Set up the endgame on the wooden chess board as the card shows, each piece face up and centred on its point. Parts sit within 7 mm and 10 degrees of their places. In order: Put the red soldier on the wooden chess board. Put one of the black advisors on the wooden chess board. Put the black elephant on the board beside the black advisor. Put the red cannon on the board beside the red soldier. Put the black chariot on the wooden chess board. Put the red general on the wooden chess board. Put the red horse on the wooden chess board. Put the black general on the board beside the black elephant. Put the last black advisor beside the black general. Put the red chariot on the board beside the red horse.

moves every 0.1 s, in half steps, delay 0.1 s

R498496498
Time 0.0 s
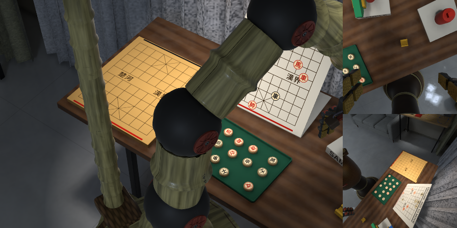C548 R598789470500600500551500414132e536646428

B499502500
B498507500
B496514500
R496498499 B494522500
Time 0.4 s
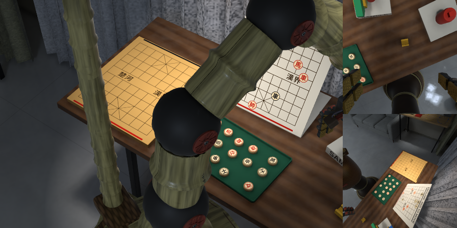C548 R597789470500600500551500414132e535646429

B492529500
B490536500
B488541500
B487546500
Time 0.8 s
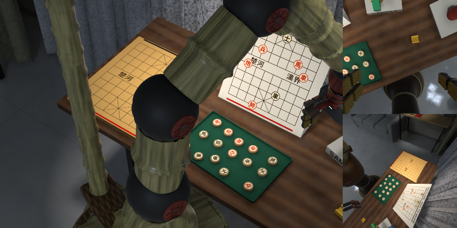C548 R587789480500600500551500414132e526646437

B486549500
B485552499
B484554499
B484555500
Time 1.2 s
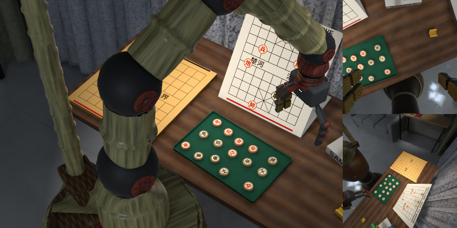C548 R571789494500600500551500414132e511646452

B484555500
B485554500
B486551500
B487547500
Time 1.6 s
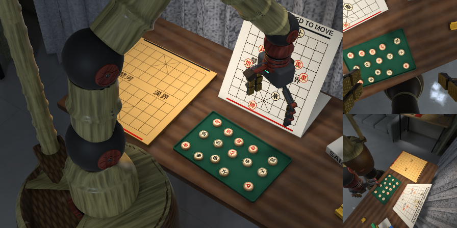C548 R554789511500600499551500414132e494646468

B488542500
B489537500
B491531500
B493525500
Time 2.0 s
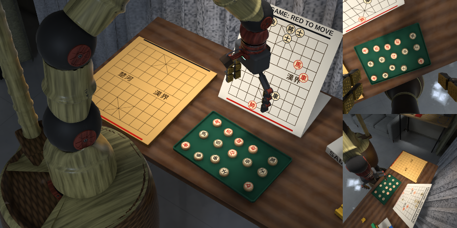C548 R541789523500600499551500414132e480646481

B495518500
B497510500
hold
hold
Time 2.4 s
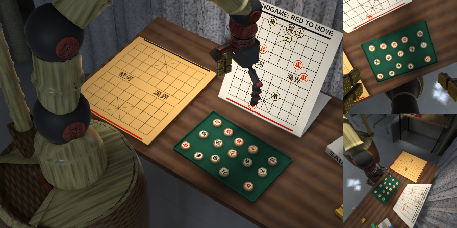C548 R536789528500600499551499414132e474646486

hold
hold
hold
R500510490500500500460
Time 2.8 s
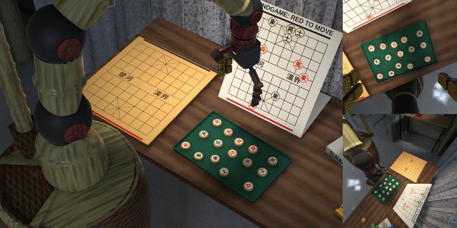C548 R536789527500600500551500414132e474646486

R504526478500500500460
R508544467502500500460
R511556459502500498500
R510572451
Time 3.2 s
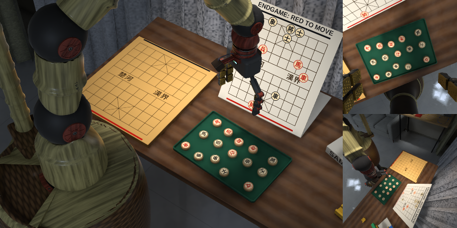C548 R537796523499600500551500414132e477648486

R512582443500500498460
R512586441500500498460
R512586439500500498460
R514586441498500498460
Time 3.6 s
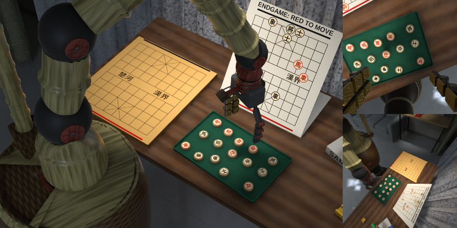C548 R540814512499600500551501414104e487656486

R514586441498500498460
R513586445500498498460
R511582449500498498460
R509572459500500498468
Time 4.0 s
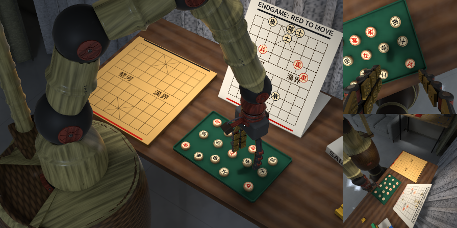C548 R543833500499600500552501414067e499668484

R505560468
R503544480
R500530488
R501512496
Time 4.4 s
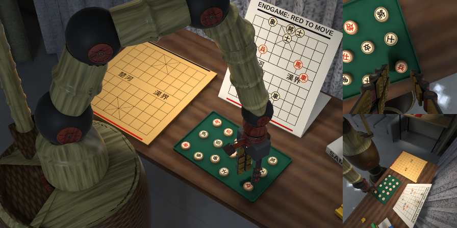C548 R544845495500600501551501414040e506678482

hold
hold
R498498500
hold
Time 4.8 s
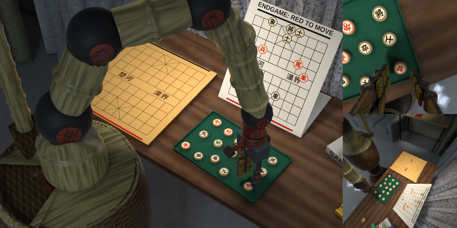C548 R544846494500600500551500414040e507680482

hold
R498496498
R496494497
hold
hold
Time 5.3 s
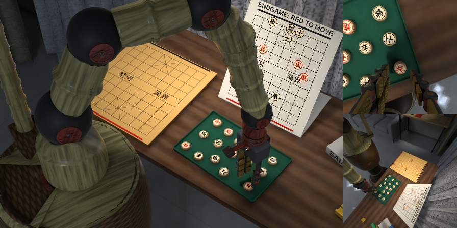C548 R544846494500600500551500414040e507680482

hold
R498508500
R498520500
R498528500
R500528500
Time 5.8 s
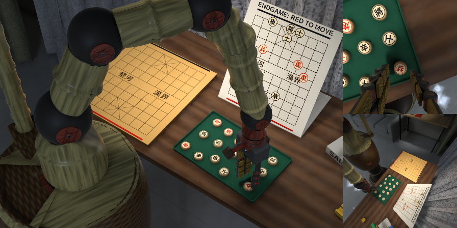C548 R544849494500600500551500414040e508681483

R498526498
R496522497
R498516498
R498512500
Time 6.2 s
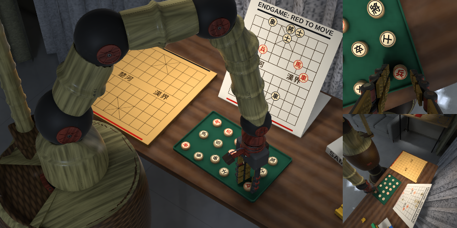C548 R544855494500600500551500414040e511686483

hold
hold
hold
hold
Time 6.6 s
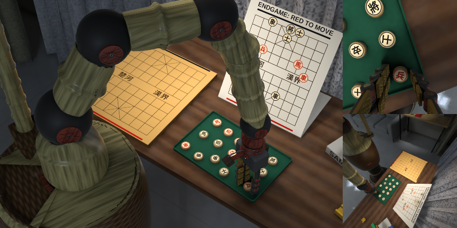C548 R544857494500600500551500414040e512688484

R498498498500500500460
hold
hold
hold
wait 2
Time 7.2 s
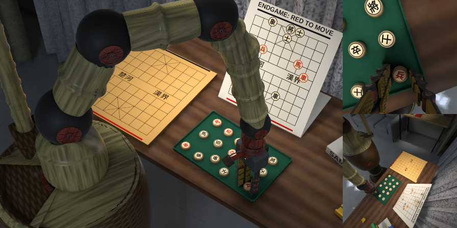C548 R544857494500600500551500414032e512688484

hold
hold
R498496500
R498488500
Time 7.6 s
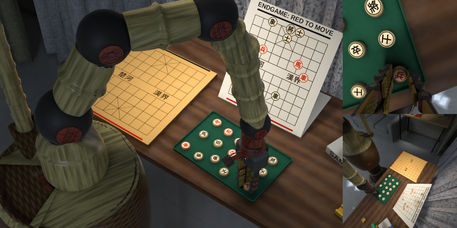C548 R544857494500600500551500414027e512688484

R498478500
R498466500
R498462500
R498472500
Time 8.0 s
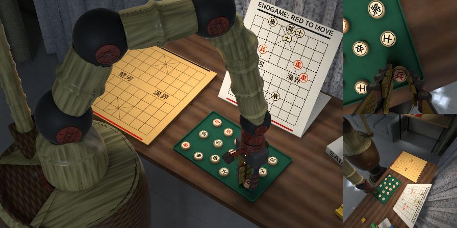C548 R544852494500600500551500414027e510685483

hold
R500498500
hold
hold
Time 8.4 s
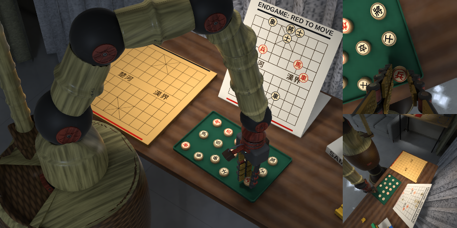C548 R544850494500600500551500414027e509683483

hold
R496496497
hold
hold
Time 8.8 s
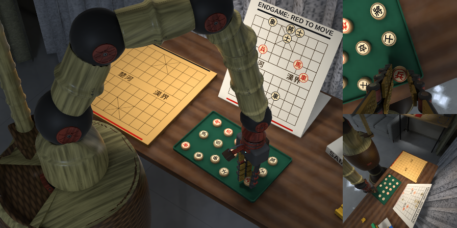C548 R544850494500600500551500414027e509682483

hold
R496478501
R490456509500498500500
R479436527500496500500
R463432549498492500500
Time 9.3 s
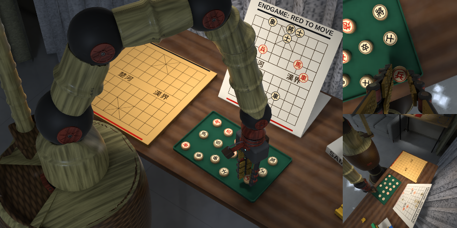C548 R544846495500600500552500414027e507679483

R447438576498490500500
R431450598500488502500
R423462609502484502500
R423472611502482502500
